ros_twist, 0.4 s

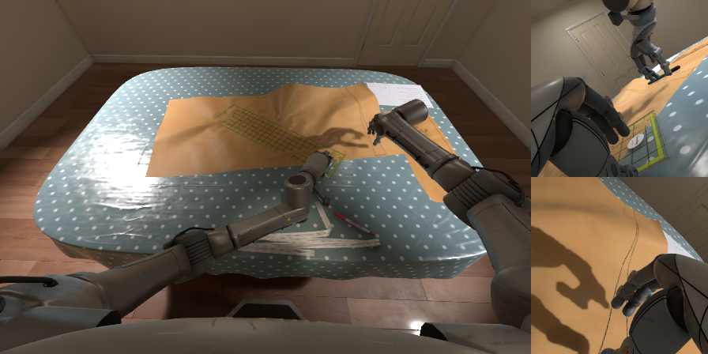R 816 -431 36, 3 -4 -100, 100 -6 3, 47, tips 13 19 134, 25 83 135, 6 83 135, -10 43 72. L 642 -198 32, 50 -28 -82, -71 41 -57, 33, tips 14 -26 134, 25 -75 135, 7 -75 135, -11 -44 71. Camera 130 0 663, 59 2 -80, 3 -100 0

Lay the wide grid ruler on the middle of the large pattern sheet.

right_twist: {linear: {x: -0.001, y: -0.001, z: -0.046}, angular: {x: 0.00, y: 0.00, z: 0.00}}
right_gripper: {position: 0.047}
right_thumb: {thumb_x: 0.000, thumb_y: 0.000, thumb_z: 0.000}
right_index: {index_x: 0.000, index_y: 0.000, index_z: 0.000}
right_middle: {middle_x: 0.000, middle_y: 0.000, middle_z: 0.000}
right_ring: {ring_x: 0.000, ring_y: 0.000, ring_z: 0.000}
left_twist: {linear: {x: -0.014, y: 0.009, z: -0.002}, angular: {x: 0.00, y: 0.00, z: 0.00}}
left_gripper: {position: 0.033}
left_thumb: {thumb_x: 0.000, thumb_y: 0.000, thumb_z: 0.000}
left_index: {index_x: 0.000, index_y: 0.000, index_z: 0.000}
left_middle: {middle_x: 0.000, middle_y: 0.000, middle_z: 0.000}
left_ring: {ring_x: 0.000, ring_y: 0.000, ring_z: 0.000}
